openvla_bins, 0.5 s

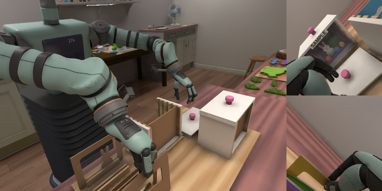R 3 146 334, 16 93 34, 65 16 -74, 0, tips 12 31 105, 14 43 105, 5 37 59. L 163 15 707, 7 90 43, -72 -25 64, 38, tips 13 -14 104, 18 -64 105, 4 -65 105. Base. Camera 1207, -7 -90 -43

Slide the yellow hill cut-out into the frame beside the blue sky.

123 59 100 131 127 129 0 128 128 128 128 128 128 128 128 128 128 128 128 128 128 128 120 128 128 128 128 128 128 128 128 128 128 128 128
